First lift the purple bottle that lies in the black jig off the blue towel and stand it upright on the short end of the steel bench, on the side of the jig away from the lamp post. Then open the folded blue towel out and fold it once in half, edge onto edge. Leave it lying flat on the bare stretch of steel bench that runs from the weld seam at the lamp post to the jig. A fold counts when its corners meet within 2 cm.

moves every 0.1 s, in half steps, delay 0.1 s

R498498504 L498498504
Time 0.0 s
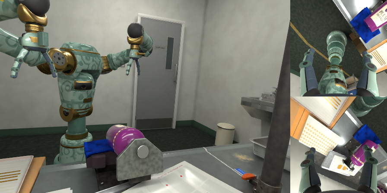C509 R435507360500600500543500591083t500451596i500549597e376477377 L490505436500600500457500410083t500550596i500451597e499471498

Rt500498499i500502499
Rt500491495i500509495
R497498503t500483489i500517489
Rt500480485i500521485
Rt500484487i500517486
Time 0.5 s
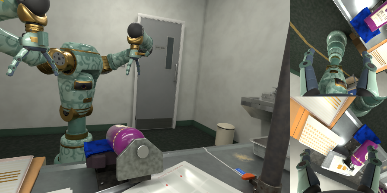C509 R435507360500600500543500590083t500439590i500559591e376477377 L490505436500600500457500410083t500550596i500451597e499471498

hold
hold
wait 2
R498494504i500505495 L498494504
R497480503e502496494 L498480504e504500495
R497462503e503484493 L498462504e506490492
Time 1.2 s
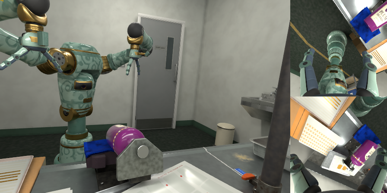C509 R435507360500600500543500591083t500427579i500568584e376477377 L490505436500600500457500410083t500550596i500451597e499471498

R498448504e504466495 L497450503e501478492
R498450506e504458500 L497450503e499474491
R498456506e502458501 L498456504e499476493
R497460503e502460501 L501462503e500476494
R497462501e503462499 L501464503e500476494
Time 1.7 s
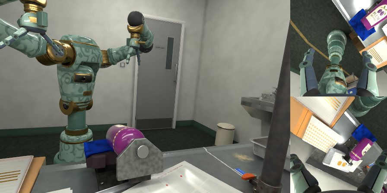C509 R435495360500600500543500590083t500427579i500573580e376469377 L489493436500600500457500410083t500550596i500451597e499466496

R499470502e501466498 L499468502e502478496
R498484504e502478496 Le502490496
R498496504
hold
hold
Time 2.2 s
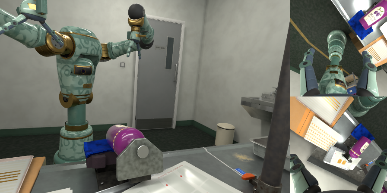C509 R435490360500600500543500590083t500427579i500573580e376462376 L490487436500600500457500410083t500550596i500451597e499462496

hold
L503498545e506486544
L510498584e507472587
L512498602e506484600
L512498602e503502597
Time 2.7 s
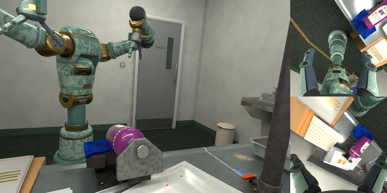C509 R435490359500600500543500590083t500427579i500573580e376462376 L491487444500600500457500410083t500550596i500451597e500459505

L511498598
L511498598
L511498598
L511498593
L506500559
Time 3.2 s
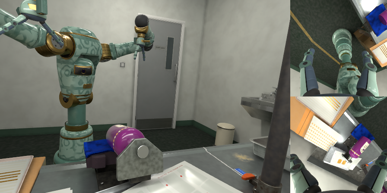C509 R435490360500600500543500591083t500427579i500573580e376463376 L495487470500600500457500410083t500550596i500451597e499461531

L502500522
hold
L498498499
hold
hold
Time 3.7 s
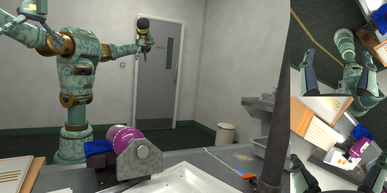C509 R435490360500600500543500591083t500427579i500573580e376462376 L496487477500600500457500410083t500550596i500451597e497463538

L496498505
L496496505
hold
L498498504
hold
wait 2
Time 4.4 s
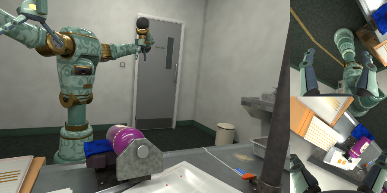C509 R435490360500600500543500591083t500427579i500573580e376463376 L495487478500600500457500410083t500550596i500451597e497463538

R497504503500504500500
R494516498501512498500
R493528495503518497500e495524496
R496538494505524498500e495528496
R500550496505530498500
R506560500507534499500e504548491
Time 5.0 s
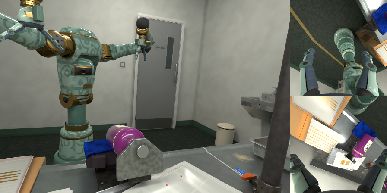C509 R435495358501600502554497584083t500427579i500573580e375467375 L495487478500600500457500410083t500550596i500451597e497463538

R517568507507534499500e512554488
R529574514506534500500e521564487
R544574525504532500500e536566487 Le499498502
R559570535502530501500e551560487
R572562545499526502500e564554487
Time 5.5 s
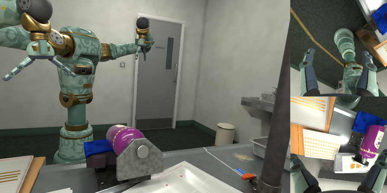C509 R442514360504600508577492563083t500427579i500573580e380482373 L495487478500600500457500410083t500550596i500451597e497462538

R580552553495520502500e574540489
R584540559489516500500e583530493
R582528562484514498500e586516497
R579518561480512496500e582502500
R574508557478510495500e584486502
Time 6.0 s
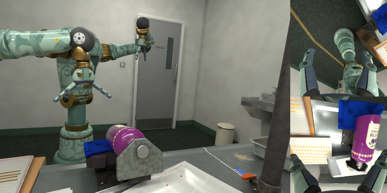C509 R463527374504600500587496549083t500427579i500573580e399491370 L495487478500600500457500410083t500550596i500451597e497463538

R564500550476510494500e578480506
R554496542475508492500e568476509
R545492534475506492500e559470509
R535490525478504491500e547474511
R525490519482502492500e538480512
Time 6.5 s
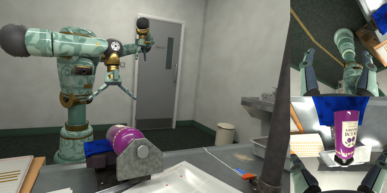C509 R481528385509597477591501542083t500427579i500573580e418486372 L495487478500600500457500410083t500550596i500451597e497463538

R516492513485502494500e526478506
R508496506491502496500
R503496503
hold
hold
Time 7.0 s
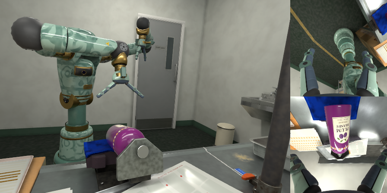C509 R485526388513593466592501540083t500427579i500573580e424481373 L495487478500600500457500410083t500550596i500451597e497463538

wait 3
R496498500
hold
hold
R497498501
hold
hold
R506532481508502501500t500505504i500495504
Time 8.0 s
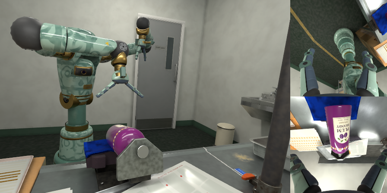C509 R485526388513593467592501540083t500427579i500573580e423481373 L495487478500600500457500410083t500550596i500451597e497463538

R514566460517502505500
R516576457517502505500t500505504i500495504
R513572464514502504500t500505504i500496502
R508564475508500501500i500494504
R506558485t500510507i500483509
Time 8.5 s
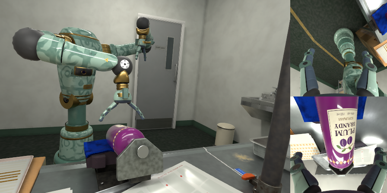C509 R488543379509597478592500538083t500434585i500564587e424488374 L495487478500600500457500410083t500550596i500451597e497463538

R505556489t500502502i500496503
R502550490t500499500i500504498
R500530496500500500500i500509495e510510508
R498510499e507500505
hold
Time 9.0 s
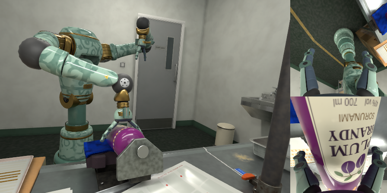C509 R490555376509597479592500539083t500436587i500562589e426494376 L495487478500600500457500410083t500550596i500451597e497463538

Ri500501499
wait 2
Rt500502501i500496503
hold
Rt500503503
Rt500505503i500495503
Rt500505503i500494503
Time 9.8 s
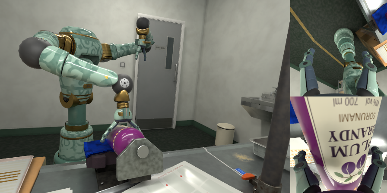C509 R490555376509597479592500539083t500437588i500561590e426493376 L495487478500600500457500410083t500550596i500451597e497462538

Rt500511506i500494503
Rt500508505i500495503
Rt500505503
Rt500503502i500497502
Rt500502501i500497502
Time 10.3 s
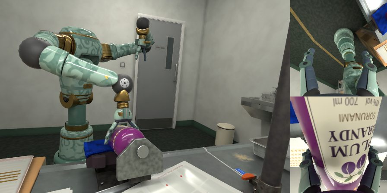C509 R490555376509597479592500539083t500448595i500554594e426493376 L495487478500600500457500410083t500550596i500451597e497463538

Rt500503501i500496502
Rt500504501i500496502
Ri500496502
Rt500504500i500501499
Rt500505500i500502499
hold
Rt500502501i500495502
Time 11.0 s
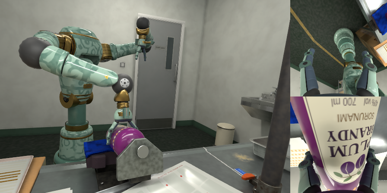C509 R490555376509597479592500539083t500454596i500551595e426493376 L495487478500600500457500410083t500550596i500451597e497463538

R499498502t500513503i500474505
Rt500528502i500453501
Rt500539497i500444492
Ri500446493
Rt500539495i500447491
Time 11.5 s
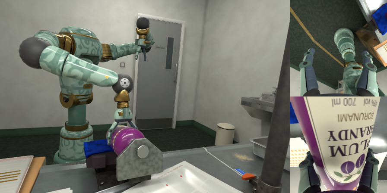C509 R490555376509597479592500539078t500456597i500546597e426493376 L495487478500600500457500410083t500550596i500451597e497463538

Rt500537496i500446491
hold
hold
R494494510507500503500
R490490520513500505500
R486492533509500504500
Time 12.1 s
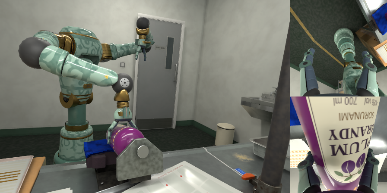C509 R489554378508598482592500539078t500457597i500546597e426493376 L495487478500600500457500410083t500550596i500451597e497463538

R480496544
R475490544496500498500
R473480534491500496500
R468458519480502492500
R465436507470502488500
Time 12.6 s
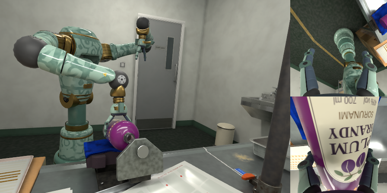C509 R484552387508598480592500539078t500457597i500546597e423493374 L495487478500600500457500410083t500550596i500451597e497462538

R461432499467500486500
R459444494466500488500
R459466485466502488500
R459486479465502485500
R458498476465502485500
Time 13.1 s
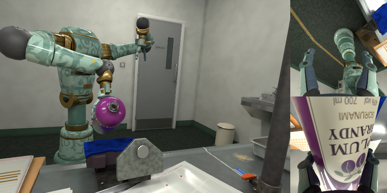C509 R474539384519585451593501537078t500457597i500546597e415488371 L495487478500600500457500410083t500550596i500451597e497462538

R458500476466502488500i500447492e474504496
R457502473466500488500e473504497
R457502473465500485500e472508499
R456500475465502485500e474510500
R458500476465502485500
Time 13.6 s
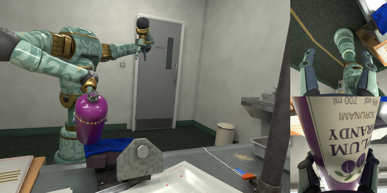C509 R463540376528562427593501536078t500457597i500546597e406490370 L495487478500600500457500410083t500550596i500451597e497462538

R459500474466500488500
R459500474466500488500
R459502474465502485500
R458508476465502485500
R459522479464502487500
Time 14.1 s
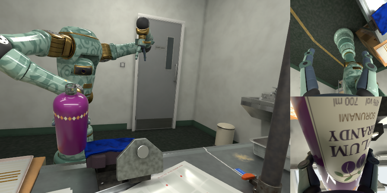C509 R452541368533532411594500534078t500457597i500546597e399493370 L495487478500600500457500410083t500550596i500451597e497462538

R460538481464500487500e495542511
R463548485469500487500e494552515
R466552488472500488500e499554517
R479552493482500492500e510548517
R489552500
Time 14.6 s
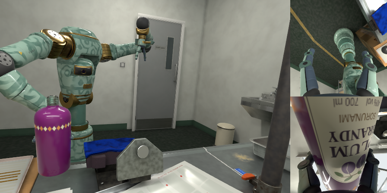C509 R442553363534502406594500534078t500457597i500546597e397504374 L495487478500600500457500410083t500550596i500451597e497463538

R495554502
R497550501
R499530502
hold
hold
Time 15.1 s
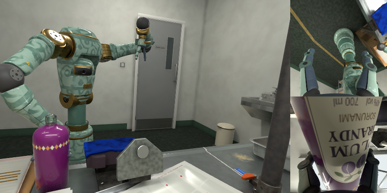C509 R441565363534500406594500534078t500457597i500546597e401513378 L495487478500600500457500410083t500550596i500451597e497463538

Rt500538496i500448492
hold
hold
hold
R501496503498500499500
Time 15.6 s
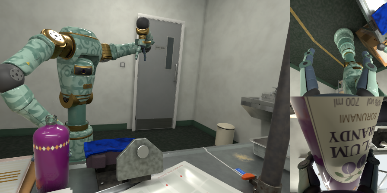C509 R441564363534501406594500534078t500458597i500546596e401513378 L495487478500600500457500410083t500550596i500451597e497463538

hold
hold
hold
R497498501
R497502501
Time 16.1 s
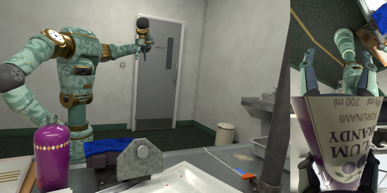C509 R442564363534500406594500534078t500458597i500546596e401513378 L495487478500600500457500410083t500550596i500451597e497463538

R499508502
R499508502
R499508502
R499508502
R499508502
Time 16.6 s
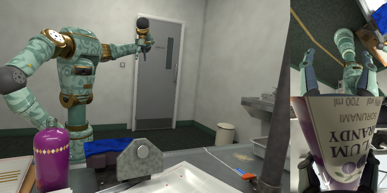C509 R442567363534500406594500534078t500458597i500546596e402515379 L495487478500600500457500410083t500550596i500451597e497463538

R497510501
R499496502
hold
hold
hold
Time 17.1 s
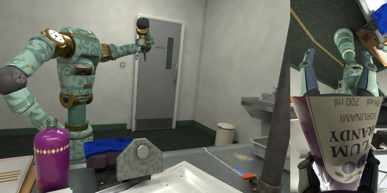C509 R442567363534500406594500534078t500458597i500546596e402515379 L495487478500600500457500410083t500550596i500451597e497463538

R497498503
hold
Rt500520501i500472502
Rt500501500i500500501
Rt500498500i500502500
Rt500496500i500503500
Rt500488497i500508496
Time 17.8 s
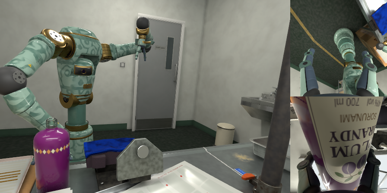C509 R442567363534500406594500534083t500456596i500550596e402515379 L495487478500600500457500410083t500550596i500451597e497463538

Rt500486494i500511494
Rt500490495
Rt500496498i500502499
hold
hold
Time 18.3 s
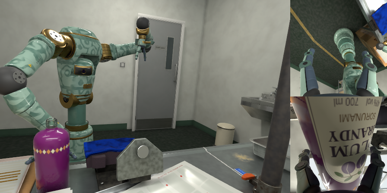C509 R442567363534500406594500534083t500442591i500560591e402515379 L495487478500600500457500410083t500550596i500451597e497463538

Rt500501500
hold
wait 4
R492488518
R483470547e478500500
R478454562504500502500e454502502
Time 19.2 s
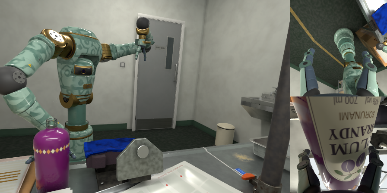C509 R441566364534500406594500534083t500443592i500557592e402515379 L495487478500600500457500410083t500550596i500451597e497463538

R480442563510500502500e438500504
R493436553520498504500e442488500
R514432540534494507500e458472491
R539438531544490509500
R560454527548490509500
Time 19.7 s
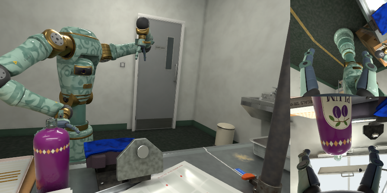C509 R439552379535516408594498535083t500443592i500557592e388512378 L495487478500600500457500410083t500550596i500451597e497463538

R572468525549490507500
R579474524549490507500
R580476527548490509500
R577480530550490510500
R570484540550490510500
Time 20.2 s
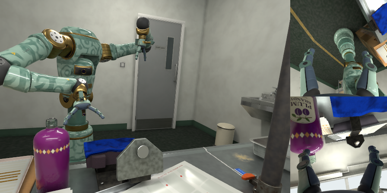C509 R459543386540557428590488541083t500443592i500557592e395508375 L495487478500600500457500410083t500550596i500451597e497463538

R565488551550490510500
R561492558550490510500
R557494561550490510500
R556494562550490510500
R557496561548490509500
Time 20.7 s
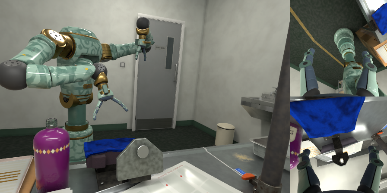C509 R477541399539586466588477541083t500443592i500557592e409511377 L495487478500600500457500410083t500550596i500451597e497463538

R545496549538492507500
R520496524
R502498505504500500500
hold
hold
